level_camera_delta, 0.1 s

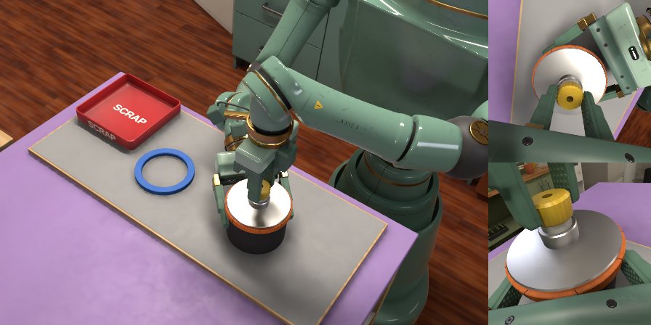R 71 792 618, 20 32 -93, -98 0 -21, 104. L 71 713 617, 0 100 1, 56 0 83, 33. Base. Camera 847, 4 73 68, 100 -6 0

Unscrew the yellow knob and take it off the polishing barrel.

R501501500500501501490 L499500500500448500490 B500500500
